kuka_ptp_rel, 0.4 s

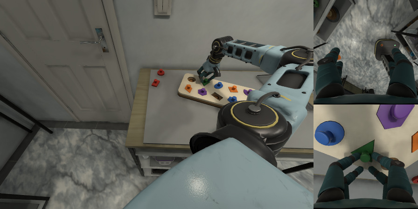R joints 72 100 -88 79 -86 66 103, 345 -671 63, 14 -10 -98, 57 82 0, 22, tips 19 -18 131, 19 20 131, -19 14 129, -19 -13 129. L joints 155 86 -135 109 -80 108 -67, 382 421 247, 0 0 -100, 0 -100 0, 112, tips 19 66 131, 19 -66 131, -19 -66 131, -19 66 131. Torso joints 676. Base. Head -43 51. Camera 107 -52 550, 46 -43 -78, -68 -73 0

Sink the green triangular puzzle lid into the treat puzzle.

R: PTP_REL {A1 0.33, A2 0.50, A3 0.92, A4 0.39, A5 -0.27, A6 1.21, A7 -0.03}
R: GRIP(32.3)
R: SET_thumb({thumb_x 0.0, thumb_y -3.2, thumb_z -0.2})
R: SET_index({index_x 0.0, index_y -1.6, index_z 0.1})
R: SET_middle({middle_x 0.0, middle_y 4.1, middle_z 0.6})
R: SET_ring({ring_x 0.0, ring_y -3.9, ring_z 0.7})
L: PTP_REL {A1 0.02, A2 0.08, A3 0.01, A4 0.02, A5 -0.04, A6 0.04, A7 -0.02}
